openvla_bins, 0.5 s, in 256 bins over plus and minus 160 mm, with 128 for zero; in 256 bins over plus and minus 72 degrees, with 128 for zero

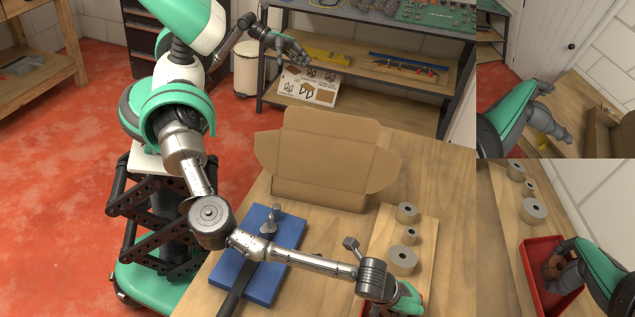R 336 344 925, -2 77 64, 96 -17 24, 55, tips 15 9 125, 24 79 126, 6 80 126, -10 42 57, -22 41 52. L 192 -336 1432, 32 88 -34, -89 16 -42, 96, tips 15 12 123, 21 -106 124, 4 -106 125, -13 -107 122, -28 -104 102. Base. Camera 891, 1 -76 -65

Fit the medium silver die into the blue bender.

129 114 116 128 128 128 160 129 131 128 128 128 128 129 128 128 128 128 131 128 126 135 128 128 128 128 128 128 255 128 128 128 128 128 128 128 128 128 128 128 128 128 128 128 128 128 128
